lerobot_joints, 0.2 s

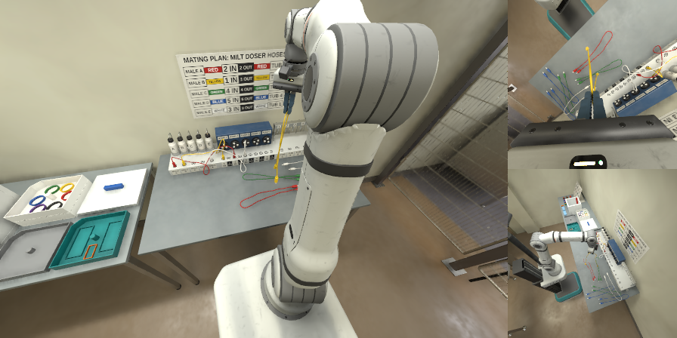R joints 19 8 88 0 84 20, 500 -153 453, 0 0 -100, 63 77 0, 3. Torso joints 566. Base. Head -17 47. Camera 0 126 747, 65 -20 -73, -29 -96 0
{"j1.pos": 19.0, "j2.pos": 7.9, "j3.pos": 88.0, "j4.pos": -0.2, "j5.pos": 83.7, "j6.pos": 20.3, "grip.pos": 3, "t1.pos": 566.1, "forward.pos": 0.0, "left.pos": 0.0, "turn_left.pos": 0.0, "pan.pos": -17.1, "tilt.pos": 47.0}

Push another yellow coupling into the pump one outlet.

{"j1.pos": 15.8, "j2.pos": 7.3, "j3.pos": 88.7, "j4.pos": -0.2, "j5.pos": 83.7, "j6.pos": 20.4, "grip.pos": 0, "t1.pos": 566.1, "forward.pos": 0.0, "left.pos": 0.0, "turn_left.pos": 0.0, "pan.pos": -17.1, "tilt.pos": 46.8}
